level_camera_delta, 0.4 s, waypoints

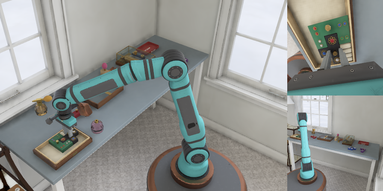R -369 1145 1152, 0 100 1, -79 -1 61, 25. Base. Camera 1956, 1 61 79, 100 -2 0

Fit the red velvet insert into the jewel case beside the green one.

R501458522499500500500 B500499500
